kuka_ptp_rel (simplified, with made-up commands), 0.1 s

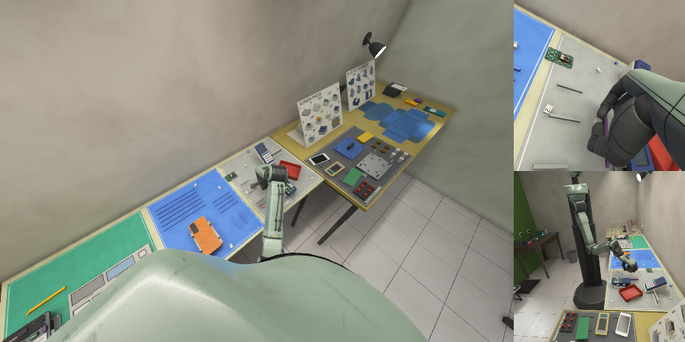R joints -34 12 104 14 -82 -21, 498 364 45, 0 0 -100, 54 84 0, 2, tips 22 40 129, 25 69 131, 8 54 76, -14 51 68. Torso joints 614. Base. Head 40 52. Camera 88 49 805, 47 40 -78, 64 -76 0

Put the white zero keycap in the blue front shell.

PTP_REL {A1 0.00, A2 -0.64, A3 1.09, A4 -2.64, A5 0.19, A6 3.78}
GRIP(0.0)
